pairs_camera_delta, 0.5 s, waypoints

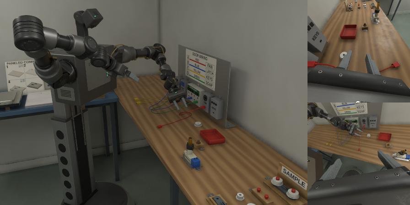R -126 -127 1377, 54 35 76, 72 27 -64, 110. L 177 32 1741, 32 76 -57, -94 33 -8, 42. Base. Camera 1568, -2 -94 -35

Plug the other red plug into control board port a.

R: position x=+0 y=+0 z=+0 | L: position x=-56 y=+31 z=-4 rotation rx=+11.6 ry=+29.5 rz=+13.4 | base forward=+0 left=+0 turn_left=+0.0
